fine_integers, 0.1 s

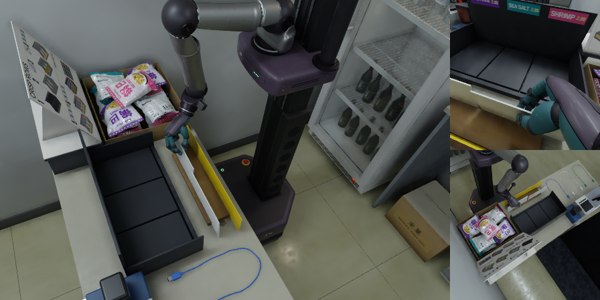R 424 86 906, -3 49 -87, 100 4 -1, 1, tips 15 36 124, 23 51 124, 6 52 124, -10 44 56, -22 41 51. Base. Camera 683 838 1896, -32 -55 -77, -90 42 8
42449,8550,90566,-18870,-19616,-4924,77,1530,3577,12394,2263,5099,12410,572,5209,12353,-982,4367,5585,-2163,4148,5073,0,0,0

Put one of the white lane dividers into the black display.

42500,8567,90494,-18903,-19551,-5014,0,1626,4534,12099,2257,4908,12398,572,5097,12352,-986,4317,5619,-2097,4059,5168,-2,-4,0
